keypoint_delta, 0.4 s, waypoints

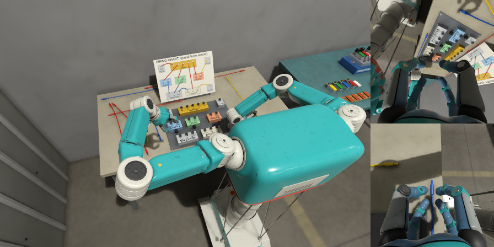R 411 1009 764, 66 72 20, -28 49 -83, 24, tips 0 -20 121, 18 0 120, 0 18 120, -18 0 120. L -70 742 590, 40 85 35, -92 38 14, 40, tips 0 27 123, 26 0 123, 0 -26 123, -26 0 123. Base. Camera 1075, 1 79 62, 100 -1 0

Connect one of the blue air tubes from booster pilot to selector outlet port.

R523551506502496510499505495t500497503i506500503m500506504r495500503 L500500500496502501504498500t500500500i500500500m500500500r500500500 B500500500
